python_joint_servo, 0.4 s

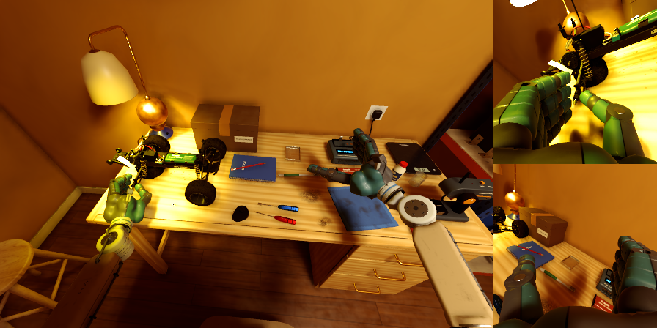R joints 3 28 100 81 -29 22, 627 -262 222, 87 48 -13, 49 -82 28, 156, tips 0 -96 181, 43 93 184, 14 93 184, -14 93 184, -43 93 184. L joints -10 21 91 -60 -20 146, 542 493 71, 91 37 -20, 24 -85 -47, 16, tips 0 24 181, 43 -18 184, 14 -18 184, -14 -18 184, -43 -18 184. Torso joints 544. Camera 101 7 695, 70 6 -71, 8 -100 0
right.servo_j([0.046, 0.481, 1.749, 1.408, -0.513, 0.383])
right.gripper.move(0.156)
right.move_thumb(0.000, -0.096, 0.181)
right.move_index(0.043, 0.093, 0.184)
right.move_middle(0.014, 0.093, 0.184)
right.move_ring(-0.014, 0.093, 0.184)
right.move_little(-0.043, 0.093, 0.184)
left.servo_j([-0.182, 0.366, 1.596, -1.051, -0.341, 2.556])
left.gripper.move(0.016)
left.move_thumb(0.000, 0.024, 0.181)
left.move_index(0.043, -0.018, 0.184)
left.move_middle(0.014, -0.018, 0.184)
left.move_ring(-0.014, -0.018, 0.184)
left.move_little(-0.043, -0.018, 0.184)
torso.move(0.544)

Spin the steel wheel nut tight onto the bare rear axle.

left.servo_j([-0.182, 0.366, 1.596, -1.051, -0.341, 2.554])
left.gripper.move(0.001)
left.move_thumb(0.000, 0.017, 0.181)
left.move_index(0.043, -0.010, 0.181)
left.move_middle(0.014, -0.010, 0.181)
left.move_ring(-0.014, -0.010, 0.181)
left.move_little(-0.043, -0.010, 0.181)
